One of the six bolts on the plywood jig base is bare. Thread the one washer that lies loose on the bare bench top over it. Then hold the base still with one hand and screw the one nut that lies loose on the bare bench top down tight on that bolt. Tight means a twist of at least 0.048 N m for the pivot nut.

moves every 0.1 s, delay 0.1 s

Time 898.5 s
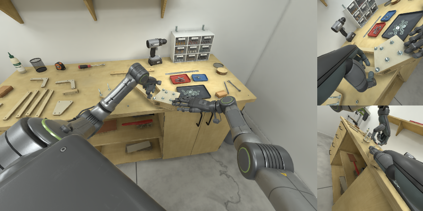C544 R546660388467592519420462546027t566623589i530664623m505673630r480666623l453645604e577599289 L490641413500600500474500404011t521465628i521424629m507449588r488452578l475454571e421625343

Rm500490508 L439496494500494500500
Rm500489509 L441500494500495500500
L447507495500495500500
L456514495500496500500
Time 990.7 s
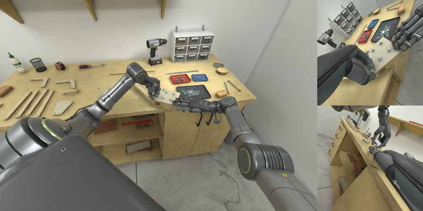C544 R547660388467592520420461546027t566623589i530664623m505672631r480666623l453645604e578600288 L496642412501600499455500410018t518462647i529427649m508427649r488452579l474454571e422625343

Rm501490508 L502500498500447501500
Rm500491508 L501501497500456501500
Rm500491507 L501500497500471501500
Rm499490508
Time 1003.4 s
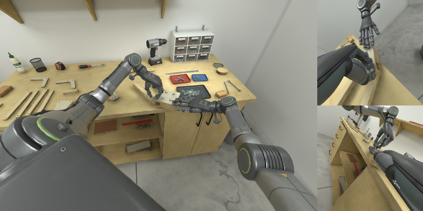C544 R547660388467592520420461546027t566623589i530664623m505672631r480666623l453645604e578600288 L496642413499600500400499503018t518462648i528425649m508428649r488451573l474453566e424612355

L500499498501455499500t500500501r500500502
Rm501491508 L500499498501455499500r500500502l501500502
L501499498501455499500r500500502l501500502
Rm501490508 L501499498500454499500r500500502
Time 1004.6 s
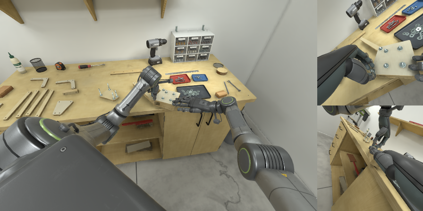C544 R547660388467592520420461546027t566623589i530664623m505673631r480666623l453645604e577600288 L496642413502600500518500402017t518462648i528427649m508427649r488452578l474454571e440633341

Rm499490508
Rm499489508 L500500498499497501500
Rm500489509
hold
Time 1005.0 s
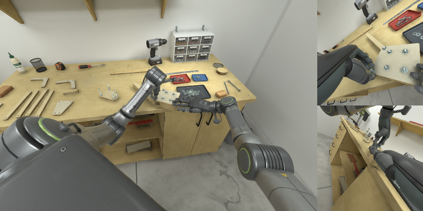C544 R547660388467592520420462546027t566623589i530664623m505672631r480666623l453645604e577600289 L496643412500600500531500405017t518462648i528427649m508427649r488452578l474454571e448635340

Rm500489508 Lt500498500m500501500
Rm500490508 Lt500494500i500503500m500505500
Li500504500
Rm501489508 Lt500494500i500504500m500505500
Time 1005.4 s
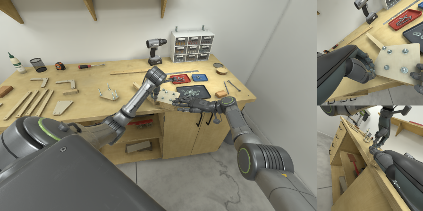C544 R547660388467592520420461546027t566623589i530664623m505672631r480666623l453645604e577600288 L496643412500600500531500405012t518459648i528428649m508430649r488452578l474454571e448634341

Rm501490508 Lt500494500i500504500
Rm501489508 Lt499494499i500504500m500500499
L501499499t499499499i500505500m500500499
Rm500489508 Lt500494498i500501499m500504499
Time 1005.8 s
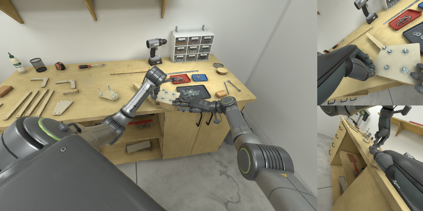C544 R547660388467592520420461546027t566623589i530664623m505672631r480666623l453645604e577600288 L496643412500600500531500405005t518455649i528432649m508431649r488452578l474454571e448634341

Lt501490497i499503498m499507498r500500497l501499497
Lt501488497r500500496
Rm499489508 Ll501499497
L500498499500501500500i499503499r500500497l501499497
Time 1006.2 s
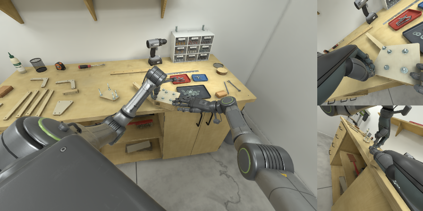C544 R547660388467592520420461546027t566623589i530664623m505672631r480666623l453645604e577600289 L497643412500600500531500405003t518453648i528433649m507433649r488452575l475453568e448634341

L500498499500503500500r500500497
Rm500490508 L500499499500510500500r500500497l500500497
Rm500491507 L500499499501519500500r500499497l500500497
Rm501491507 L499499499500532500500t501489496i499504499r500499497
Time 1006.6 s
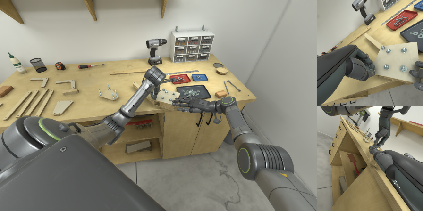C544 R547660388467592520420461546027t566623589i530664623m505672631r480666623l453645604e577600289 L496643412500600500524500403003t518453649i528433649m507433649r489452572l475452565e447634341

L499499500500543500500t501488495m500506497r500499497l500499497
Rm501491507 L499499500500550500500t501486495i499505498m500506497r499499497
L499499499500553499500t500486495i499505498m500506497
Rm501492507 L499498499500553498500m500505498r499499498l500499499
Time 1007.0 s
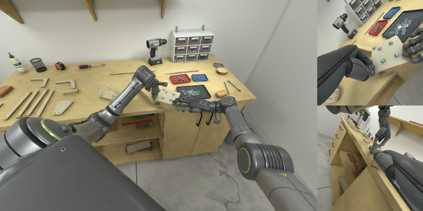C544 R547660388467592520420462546027t566623589i530664623m505672631r480666623l453645604e578600289 L496643412498600500474499403000t519452648i528433649m507435648r488451568l474451561e432631342

L500498499500552498500t499488496r500498499
L500498499500549498500i499506498
Rm500490508 L501498499500547498500
Rm499489508 L501498499500545499500
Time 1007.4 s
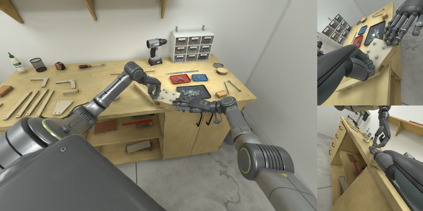C544 R547660388467592520420462546027t566623589i530664623m506673631r480666623l453645604e578600288 L496643412499600500423499436000t520452648i528434648m507435648r488449567l474450561e417621345

L501498499500545499500
Rm499489508 L501498500499545499500
Rm499489508 L501498500499546499500t498487496m500503499
L502498500499547499500
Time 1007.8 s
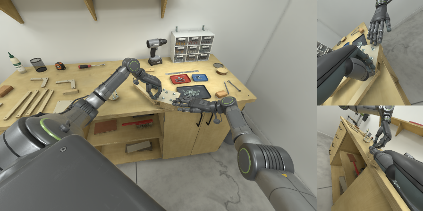C544 R547660388467592520420461546027t566623589i530664623m505672631r480666623l453645604e578600288 L496643413499600500401499485000t520452648i528434648m507435648r488449567l474450561e418615350

Rm499490508 L502498499500550500500
Rm500491507 L502499499500552500500
L502499498500549500500
Rm501491507 L502498498499541500500
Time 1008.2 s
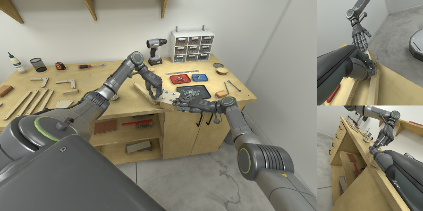C544 R547660388467592520420461546027t566623589i530664623m505672631r480666623l453645604e578600288 L496643413501600501410500543000t519452648i528434648m507435648r488449567l474450561e431610358

L502498497499529501500
hold
Rm500491507 Lt498487495i499505498
hold
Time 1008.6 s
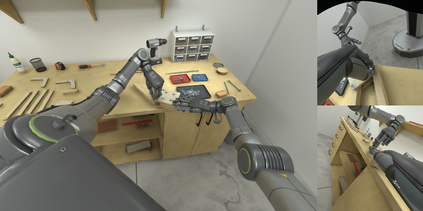C544 R547660388467592520420461546027t566623589i530664623m505672631r480666623l453645604e578600288 L496643413501600500428501569000t519452648i528434648m507435648r488449567l474450561e442606363

Rm499492507
hold
Lt499491497i499503499m500502499
Rm499490508 L501498498t500497499i500501500m500501500
L501498498500498501500t500501500i500499500m500499500
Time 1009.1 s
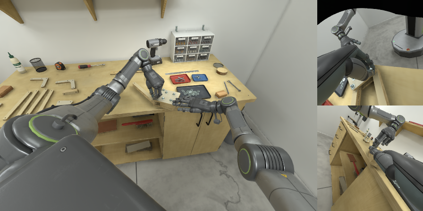C544 R547660388467592520420461546027t566623589i530664623m505672631r480666623l453645604e578600288 L496643413501600500428501569000t518452648i528434648m507435649r488449567l474450561e443606363

L501497498500495501500
Rm499491507 L500498498500491501500i500499500m500499500
L500498498500482500500t500500499i500499500m500498500
Rm499492506 L500498498500473500500t500502500i500496500m500496500
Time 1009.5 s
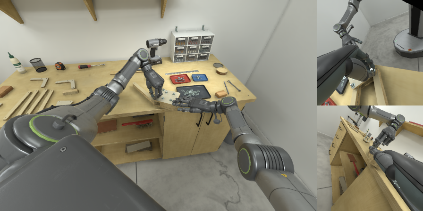C544 R547660388467592520420461546027t566623589i530664623m505672631r480666623l453645604e577600288 L496643413500600500423500564004t518455649i528432649m507434649r488449567l474450561e441607363

Rm500492506 L499498498500463500500t500508499i500492500m500494500r500502503l500501502
L499498498501456500500t500508499i500492500r500501505l501502506
Rm501491507 L499498498501452499500t500505499i500496500r500504506l500502504
Rm501490507 L500499497501452499500t500501500i500500501m501499500r500501507l501503504
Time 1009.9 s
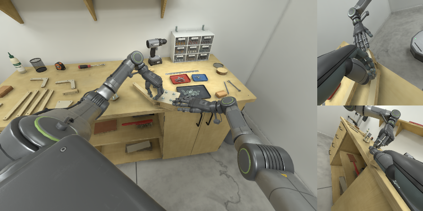C544 R547660388467592520420461546027t566623589i530664623m505672631r480666623l453645604e578600288 L496642413499600500403499525018t518462647i528424649m507428649r488451571l474452565e430610358

Rm501490508 L500499497500453499500i500503500r500501506l501502504
Rm501489508 L501499497500454499500i500503500r500499504
Rm501490508 L501499498501455499500r500500502
L501499498501455499500r500500501l500499502
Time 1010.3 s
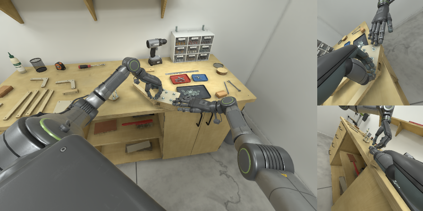C544 R547660388467592520420461546027t566623589i530664623m505672631r480666623l453645604e578600288 L496642413499600499405499469018t518462648i528427649m508427649r488452578l475454569e418615350

Rm501491507 L501499498501455499500
L501498498501454500500
L501499498500451500500
L501499499500447500500
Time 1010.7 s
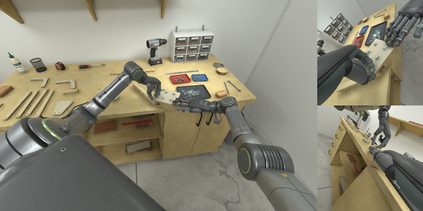C544 R547660388467592520420461546027t566623589i530664623m505672631r480666623l453645604e578600288 L496642412500600500435500424017t518462648i528427649m508427649r488452578l475454571e417621345

L501499499500443500500
L501500499501441501500
Rm501491507 L502500498500446501500
L502501497500455502500
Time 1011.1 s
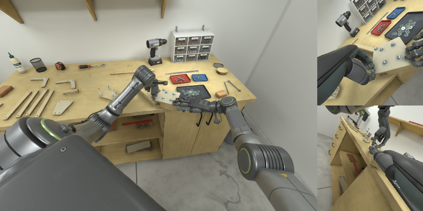C544 R547660388467592520420461546027t566623589i530664623m505672631r480666623l453645604e578600288 L496642413502600500497500400017t518462648i528427649m508427649r488452578l475454571e432630342

L502501497500470502500
Rm500491507 L501500497500484502500
Rm500492507
Rm499492507
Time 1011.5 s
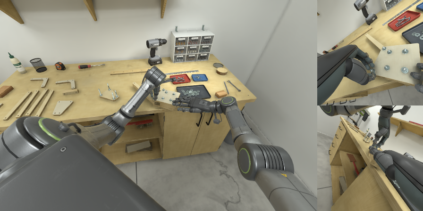C544 R547660388467592520420461546027t566623589i530664623m505672631r480666623l453645604e577600288 L496643412501600501530500405017t518462648i528427649m508427649r488452578l475454571e447635340

Rm499491507
Rm499490508
Lt499499500i500502500m500502500
Rm500490508 L501499499t499496500i500504500m500504500
Li500504500m500505500
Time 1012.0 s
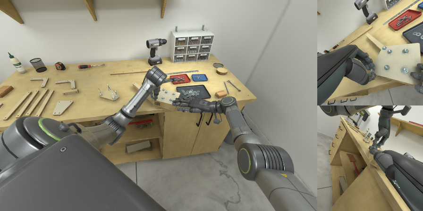C544 R547660388467592520420461546027t566623589i530664623m504672631r480666623l453645604e577600288 L496643412500600500531500405017t518462648i528427649m508428649r488452578l475454571e448635341

Rm501491507 L501499498500501500500t500496500i500504500m500505500
Rm502491507 L501499498500505500500t500497500i500504500m500505500
Rm502492506 L500499499500514500500t500497500i500505500m499500500
L499500499500524500500t500497500i500505500m500500499
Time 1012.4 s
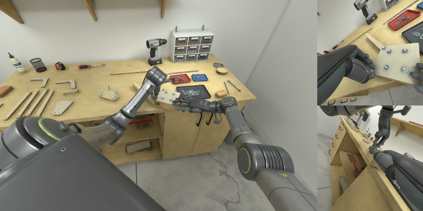C544 R547660388467592520420461546027t566623589i530664623m505672631r480666623l453645604e577600288 L497643412500600500529500404007t518457648i528432649m508432650r488452578l475454571e448635340

L499500499500537500500t500501500i500505500
Rm500491507 L499499498500546500500t501497499i499501499m500503499
Rm500490507 L498499499500552499500t501492497i498502498m499506498r500500497l500500498
Rm499489508 L498499499499553499500t501487496i498504498m499507498r500500496l501500497
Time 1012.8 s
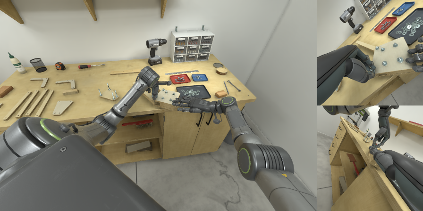C544 R547660388467592520420461546027t566623589i530664623m505672631r480666623l453645604e577600288 L496643412499600500491500400004t518457648i529437649m508433649r488452578l475454571e435632341

L499498499499552499500i499505498l501499497
Rm500491507 L499498499500550499500t500490497i499506498r500500497l501499497
Rm500492507 L499498500500548498500i499507497r500500497l501499497
Rm501493506 L499498500500547498500t499490497r500500497
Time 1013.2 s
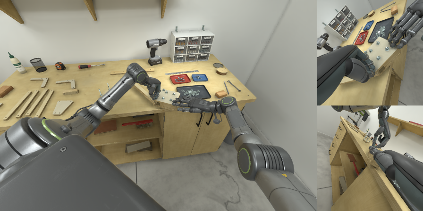C544 R547660388467592520420461546027t566623589i530664623m504671631r480666623l453645604e578600288 L496643412498600500434499424000t519454647i528436649m507436648r489452574l475453567e419623345

L500498500500546498500r500499497l500500497
Rm502492507 L500498500500545499500i498505498r500499497
Rm502491507 L500498500499545499500m500504498r499499497l500500497
Rm501490508 L500498500499547499500
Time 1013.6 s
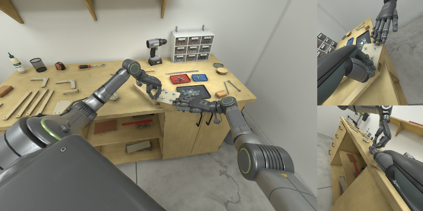C544 R547660388467592520420461546027t566623589i530664623m505672631r480666623l453645604e578600288 L496643412499600500404499470000t518454647i528437648m507436648r489451570l475452563e417616349

L500498500499549499500i499506498r499499498l500499498
Rm500489508 L500498500500551500500
L501498500500551500500
L501498500500546500500t499490497r500498499l500499499
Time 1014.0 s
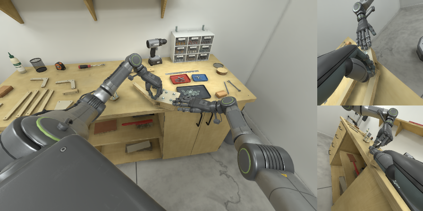C544 R547660388467592520420461546027t566623589i530664623m505672631r480666623l453645604e578600288 L496643413500600501406500534000t518454647i528436649m507436648r488451568l474451561e432610359

Rm499490508 L502498499499537500500
L501498499499523501500
R499502495
hold
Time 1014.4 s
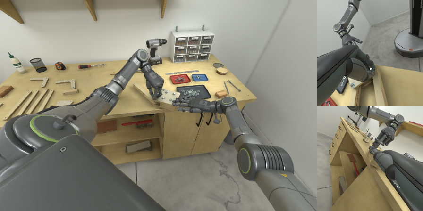C544 R547660388467592520420461546027t566623589i530664623m505672631r480666623l453645604e577600288 L496643413501600500426501567000t518454647i529436649m507436648r488449567l474451560e442607363

Lt498491497m500504499
Lt498494498i499505499m500503500
Rm500490507 Lm500503499
Lt499497499i499502499m500501499
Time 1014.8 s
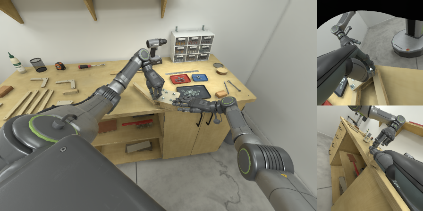C544 R547660388467592520420461546027t567623589i530664623m505672632r480666623l453645604e578600288 L496643413500600500428500569000t518454648i529437649m507436649r488449567l474450560e443606363

L501498498500499500500t500499500i500500499m500500499
Rm501490508 L500498498500497500500t501500500i500499500m500499500
Rm501491507 L500498498501494500500i500499500m500499500
L500498499501488500500t500500499i500499500m500499500
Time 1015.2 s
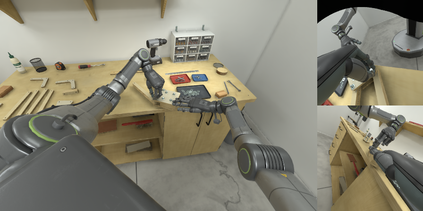C544 R547660388467592520420461546027t567623589i530664623m505672631r480666623l453645604e577600288 L496643413500600500427500568003t518456648i529435649m507435649r488449567l474450560e443606363

Rm500491507 L500497499500479500500t500501500i500498500m500498500
Rm500492507 L500497498500469500500t500504500i500494500m500494500r500500501l500500501
L500498498500460499500t500506500i500492499m500493500r500500504l500501502
Rm500492507 L499499498500454499500i499492500r500501505l501502506
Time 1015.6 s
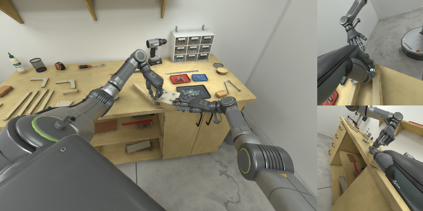C544 R547660388467592520420461546027t566623589i530664623m505672631r480666623l453645604e577600288 L496642413499600500411499546010t518458648i529431649m507431649r488449567l474451561e436609360

Rm499491507 L499499497500452499500t500502500i499497500r500500505l502503505
Rm499490508 L499499497501452499500r500502506l501501506
Rm499490507 L500499497501454499500r500502504l500501505
L501499498501455499500r500502504l500500503
